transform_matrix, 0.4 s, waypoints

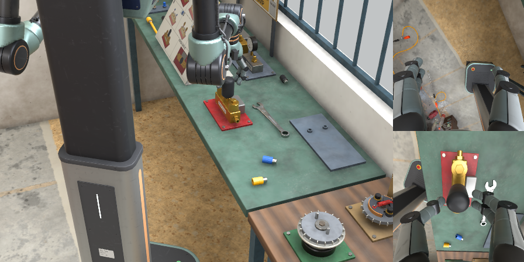R 367 -249 127, 0 0 -100, 63 -78 0, 50, tips 0 -34 145, 12 33 146, -12 33 146. L 332 269 195, 25 8 -97, -1 -100 -8, 126, tips 0 75 145, 12 -74 147, -12 -74 147. Base. Camera -1138 -524 1043, 78 20 -59, 24 -97 -1
right matrix: 0.780 0.626 0.003 0.367 0.626 -0.780 -0.002 -0.249 0.001 0.003 -1.000 0.127; gripper: 0.050; thumb: 0.000 -0.034 0.145; index: 0.012 0.033 0.146; middle: -0.012 0.033 0.146
left matrix: 0.969 -0.012 0.245 0.332 -0.032 -0.997 0.076 0.269 0.244 -0.082 -0.966 0.195; gripper: 0.126; thumb: 0.000 0.075 0.145; index: 0.012 -0.074 0.147; middle: -0.012 -0.074 0.147
base: 0.000 0.000 0.000

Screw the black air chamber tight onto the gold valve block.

right matrix: 0.002 1.000 0.002 0.367 1.000 -0.002 0.000 -0.249 0.000 0.002 -1.000 0.126
left matrix: 0.969 -0.012 0.245 0.332 -0.032 -0.997 0.076 0.270 0.244 -0.082 -0.966 0.195
